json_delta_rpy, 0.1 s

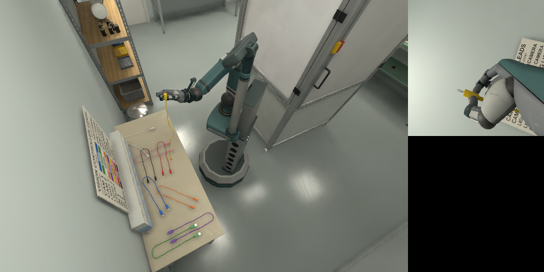R 189 482 678, -34 76 55, 91 41 0, 2, tips 19 34 107, 19 56 108, 7 45 62. Base. Camera -253 903 1283, 27 -47 -84, -86 -51 1

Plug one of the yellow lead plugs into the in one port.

{"arm": {"grip": 0.00}}
